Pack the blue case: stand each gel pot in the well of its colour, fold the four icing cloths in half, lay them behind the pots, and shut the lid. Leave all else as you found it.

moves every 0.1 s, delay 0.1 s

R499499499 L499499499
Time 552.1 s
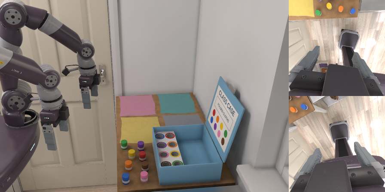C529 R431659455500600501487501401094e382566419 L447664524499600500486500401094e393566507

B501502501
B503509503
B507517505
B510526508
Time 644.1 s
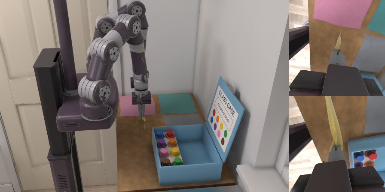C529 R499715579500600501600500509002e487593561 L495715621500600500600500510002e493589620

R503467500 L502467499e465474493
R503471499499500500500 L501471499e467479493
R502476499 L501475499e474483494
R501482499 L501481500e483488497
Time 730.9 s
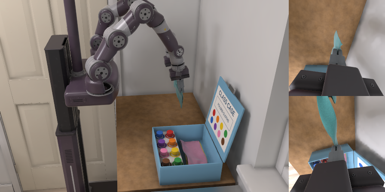C529 R552694602517599501598483510002e500584582 L547694644517599501598483509003e490586648

B499445499
B498440499
B498440499
B499445499
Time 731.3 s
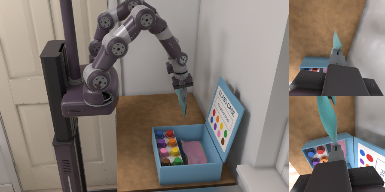C529 R554694577517599502598483509002e502584559 L549694618517599502598483509003e492586625

B499453499
B499464499
B499478500
B500491500
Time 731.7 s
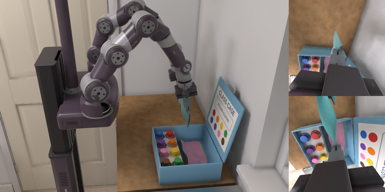C529 R555695556517599503598483509002e503585539 L551694597517599502598483508003e493586605

hold
hold
hold
hold
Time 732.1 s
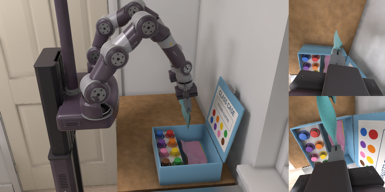C529 R555694555517599502598483509002e503585536 L551694597517599501598483509003e494586603

hold
hold
hold
hold
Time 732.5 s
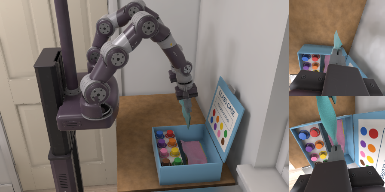C529 R555694554517599502598483509002e503584536 L551694596517599502598483508003e494586603

hold
hold
hold
hold
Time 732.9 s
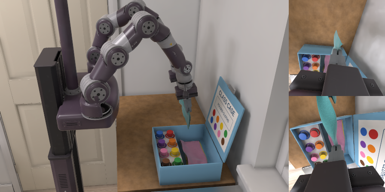C529 R555694555517599502598483509002e503584536 L551694596517599502598483509003e494586603

R500499496 L500499496
R502499492500500499500 L502499492500500499500
R503500487 L504500487500500498500
R505500482500500498500 L505500483500500498500
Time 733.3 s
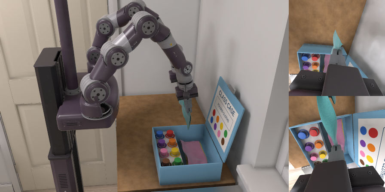C529 R556694553517599502598483509002e503584535 L551694594517598502598483509003e494587602

R507500477500500497500 L507500477500500498500
R509500473500500497500 L509499472500500497500
R510499468500500497500 L510500468500500496500
R511499464500500496500 L512500465500500496500
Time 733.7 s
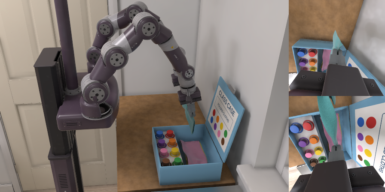C529 R559695544520598502597480509002e505584530 L555695585520598502597479509003e495589597

R512500463500500495500 L513500463500500496500
R513500463500500496500 L512500463500500496500
R512500463499501496500 L512500463499500496500
R512502465499501495500 L513502465499500495500
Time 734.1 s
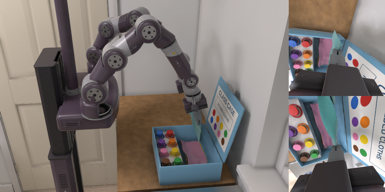C529 R565695528526597503596474509002e507585522 L561695570526597503596474509003e497593589

R512512472500500495500 L513512472500500495500
R513523481500500495500 L512522480500500495500
R512531491500500495500 L511530491500500494500
R510534499500500495500 L510534499500500494500
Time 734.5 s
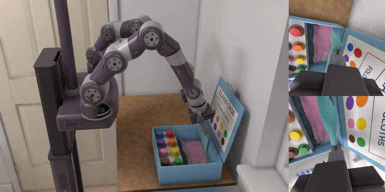C529 R571700515532595503594468509002e511589515 L567700557531595503594468509003e501601581

R507533502500500495500 L508534502499500495500
R505530503500500495500 L507531502499500496500
R504526503500500496500 L505527502500501496500
R504522502500500497500 L504523502500501496500
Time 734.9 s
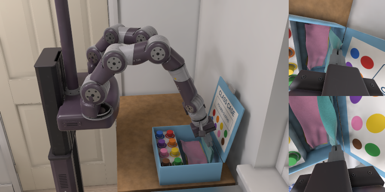C529 R576715515538592503592462509002e515603514 L571715556537593503592462509003e505612578

R504518502500500497500 L504518502500500497500
R503514503 L503515503500500498500
R502509503500500498500 L502510502500500498500
R500505502 L501506502
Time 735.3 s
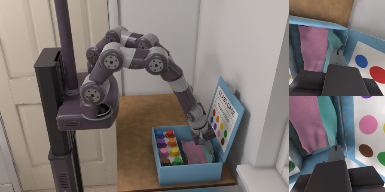C529 R578724515541591503591459508002e514613514 L573724556541591504591459508003e507620577

R499502502
hold
R499499501
hold
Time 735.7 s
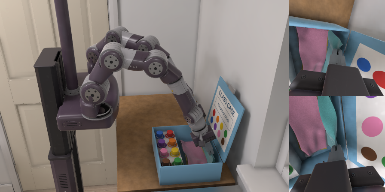C529 R578726515542591503590458509002e514616514 L573725557542591504590458508003e507622577

hold
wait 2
L498499502
R499499502
hold
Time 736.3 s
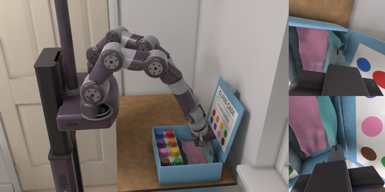C529 R578726515542591504590458509002e514616514 L573725557542591504590458508003e507622577

L499499501
hold
hold
R498500500 L499502501
R498501500 L499505501500500501500
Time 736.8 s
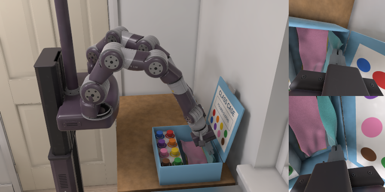C529 R578726515542591504590458509002e514616514 L573726557542591504590458508003e507622577

R498504501500500501500 L498508501500500502500
R497506501500500503500 L498511501500500503500
R495509501500500504500 L497513500499500503500
R493511500500500505500 L495513500499500504500
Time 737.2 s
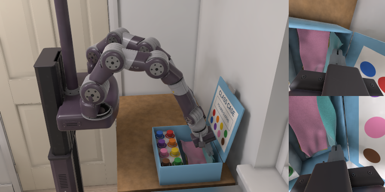C529 R578728515540592504591460508002e516616514 L573729557539592504592461508003e508625577

R490511500499500506500 L491511501499500506500
R486509500499500507500 L487509500499500507500
R485508500499500507500 L486508500499500507500
R485508500500500507500 L485508500499500507500
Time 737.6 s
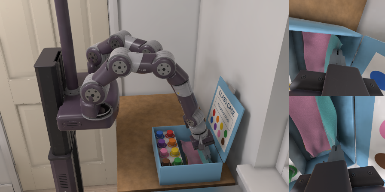C529 R574732515532595503594468509002e522616514 L570735557532595503594468509003e510627577

R486508500500500507500 L486508500499500508500
R486508499499500508500 L486507500499500508500
R486508500499500508500 L487506500499500508500
R486508499499500508500 L487507500499500508500
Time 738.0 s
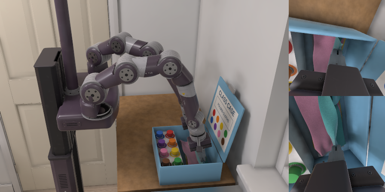C529 R568736515521598502597479509002e528616514 L565738556521598502597479509003e512629576

R485508498499500508500 L488506499499500508500
R485508498499500508500 L486506500499500508500
R487507499499500508500 L487506500499501508500
R488507500499500507500 L489506500499501507500
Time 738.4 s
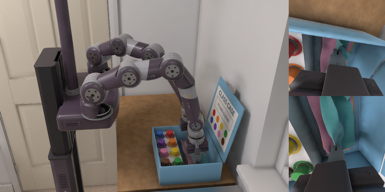C529 R562740514509600501599491509002e529619514 L559741556509600501599491510003e513631576

R491505501499500505500 L492504500499500505500
R494503501499500504500 L494502500500500504500
R496501501 L496500501500500502500
hold
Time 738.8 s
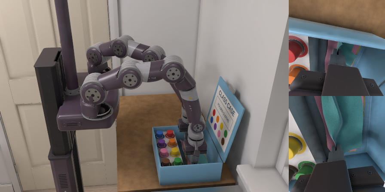C529 R559743514500600500600500509002e530621514 L556744555500600500600500509003e514634577

hold
hold
R497499500500500500512 L497498500500500500511
R495499500500500500520 L494498500500500500519
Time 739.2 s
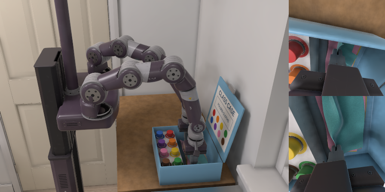C529 R558743514500600500600500509003e530622514 L556744555500600500600500509003e514634577

R494498500 L491498500
R493497501 L490498500
R494496501 L490496500
R495494501 L492494501
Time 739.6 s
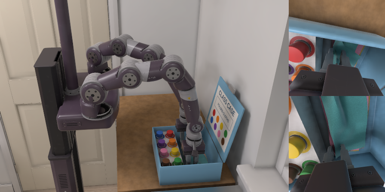C529 R556743513500600500600500509022e530621514 L552743555500600500600500509022e513632576

R497489500 L494489501
R497485500 L496485501
R497480501 L498480501
R499476501500500500508 L499476501500500500508
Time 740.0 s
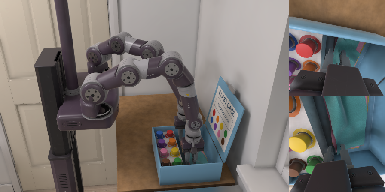C529 R555738513500600500600500509022e528617514 L551738555500600500600500509022e511627576

R501476501 L502476501
R502479501 L504479502
R501487501 L503487502
R501495501
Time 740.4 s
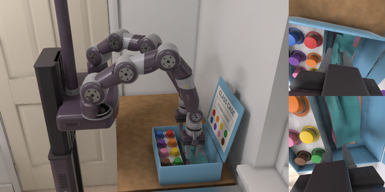C529 R556729513500600500600500509030e525609514 L552729555501600500600499509030e510620577

hold
R499499501
L499498501500500500503
L498493501
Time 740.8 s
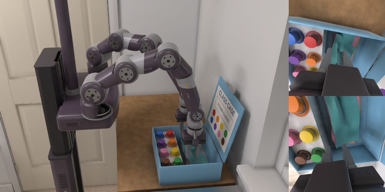C529 R556729513500600500600500509030e525608514 L552729555500600500600500509030e510620577

R499498501500500500503 L498487502500500500504
R500498502 L498480503
R501498505500500500514 L497474505500500500508
R502498515501500500500 L494470513
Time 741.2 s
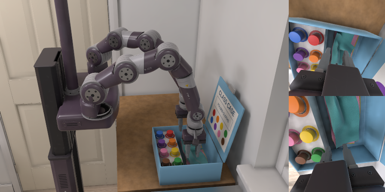C529 R557728514500600500600500509046e525608514 L552722556500600500600500509044e509616578

R503497526502500500510 L491470523500500500506
R502498532503500501500 L488477533
R501500533504500502509 L486486539500500501506
R501501532504500502500 L485490540
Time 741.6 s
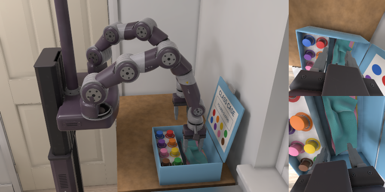C529 R558728524498600503600501510066e525609520 L548711566501600499600499509056e504604584

R501501531504500501508 L485490540501500501507
R501500531504500501500 L484490540
R500500531504500501513 L484490540501500500506
R500502532504500502500 L484490541
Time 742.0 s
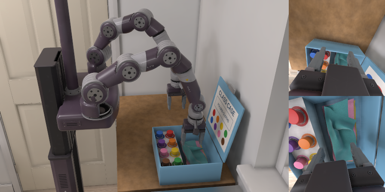C529 R559728538496600508599503510086e526611526 L542707583500600499600500509069e501596594

R500505531504500502503 L484490541501500500507
R500513525504500502500 L482492540
R499521517504500501500 L481492539501500501507
R499519508503500501500 L480492538
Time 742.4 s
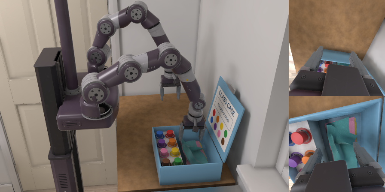C529 R559733550493599513599506510090e526615533 L535704600501600499600499509083e496589604

R499512502 L478493537500499501506
R499508499501500500500 L479494534
R498507500501500500500 L481494531501500500504
R498506500501500500500 L484495526
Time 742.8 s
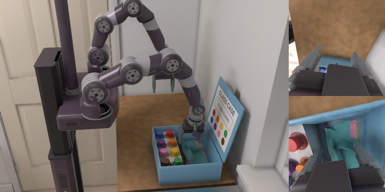C529 R559738551492598515599507510090e528621534 L527701615500600499600500509093e490584613

R499505500 L487496520
R499503499 L491497514
R499502499 L494498509
L496498505
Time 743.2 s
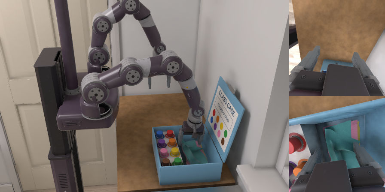C529 R558741551491598516599507510090e529624533 L523699623500600499600500509093e486582617

hold
hold
hold
hold
hold
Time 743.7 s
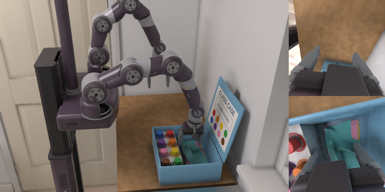C529 R558741551491598516599507510090e529624533 L522699624500600500600500509093e485582618

R500499499 L499500498
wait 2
R499499499
hold
R499500500
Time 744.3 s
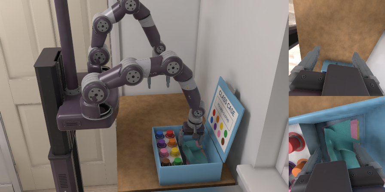C529 R559741551492598516599507510090e529624533 L522699623500600500600500509093e486582618

R498503501
R497507502
R497509502
R497510502
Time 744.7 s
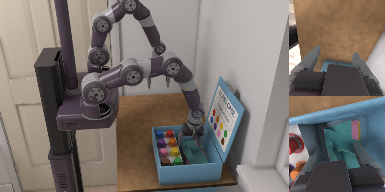C529 R558743551491598516599507510090e529625534 L522699623500600500600500509093e486582618

R498509502501500500500
R498506502
R498504501
R499503501
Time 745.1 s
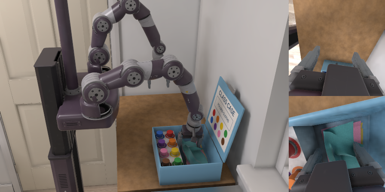C529 R558747552491598517599507510090e530629534 L522699623500600500600500509093e486582618

hold
hold
R499499500
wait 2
R499500501
R499500503
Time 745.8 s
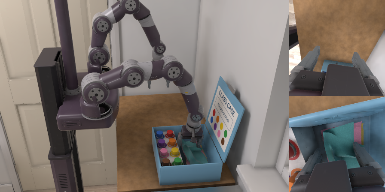C529 R558748553491598517599507510090e530630535 L522699623500600500600500509093e486582618

R498500505
R498499507
R498499508
R498499509
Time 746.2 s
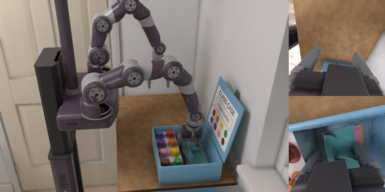C529 R557748555491598517599507510090e530630536 L522699623500600500600500509093e486582618

R498499508
R498499507
R498499504
hold
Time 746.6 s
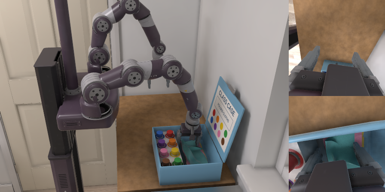C529 R557748558491598517599507510090e529630538 L522699623500600500600500509093e486582618

hold
R499495499
R499489498
R499485495
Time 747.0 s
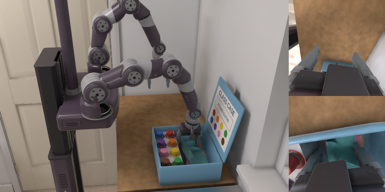C529 R557747559491598517599507510090e529630539 L522699623500600500600500509093e486582618

R499485491
R500489488
R500495487
R500503489
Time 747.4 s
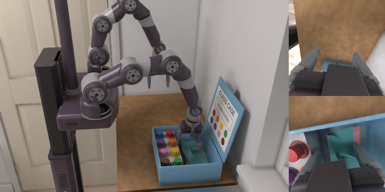C529 R557741555492598517599507510090e528624536 L522699623500600500600500509093e486582618

R499508493
R499511497
R499511500 L499499500
R499509501
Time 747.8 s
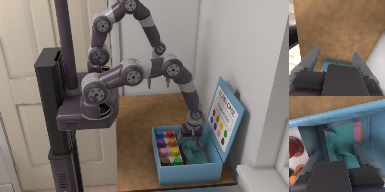C529 R557745553491598517599507510090e529627534 L522699623500600500600500509093e486582618

R499506501
R499504501
R499503500
hold
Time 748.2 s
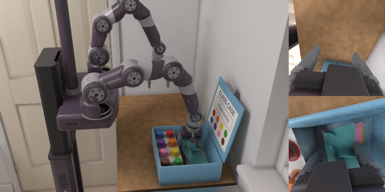C529 R557748553491598517599507510090e530630535 L522699623500600500600500509093e486582618

hold
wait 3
R500500500
R499501500
R499501500
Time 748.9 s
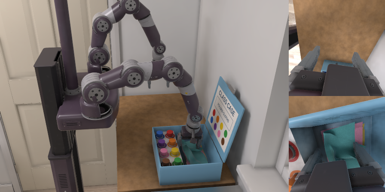C529 R557749553491598517599507510090e530631535 L522699623500600500600500509093e486582618

hold
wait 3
R499501501
R498500503
R498500505
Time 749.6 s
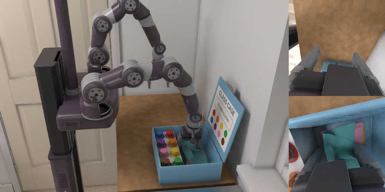C529 R557749553492598517599507510090e530631535 L522699623500600500600500509093e486582618

R498500506
R498500506
R498500505
R498500503
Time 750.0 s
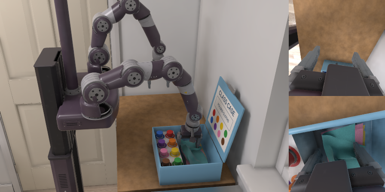C529 R557749556492598517599507510090e529631537 L522699623500600500600500509093e486582618

hold
hold
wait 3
R499496500
R499490499
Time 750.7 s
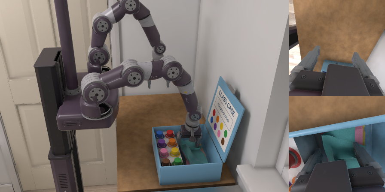C529 R557749556492598517599507510090e529631537 L522699623500600500600500509093e486582618

R500483498
R500479498500501500495
R501483498500506500500
R501491497499512500493
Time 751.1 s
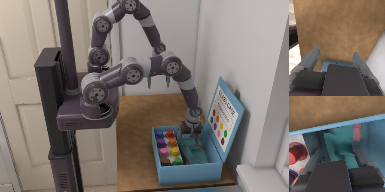C529 R557742556492598517599506509085e528626537 L522699623500600500600500509093e486582618

R502495496499515500500
R503495496500516499493
R503495496500517499500
R502495495499517499492
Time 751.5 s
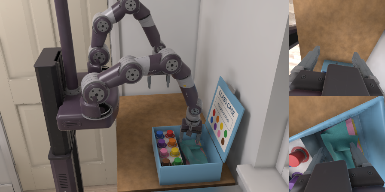C529 R559740554497598517599506486071e528622535 L522699623500600500600500509093e486582618

R503496495499517499500
R503497496500517499496
R503498497500517500500
R503498497499517499497
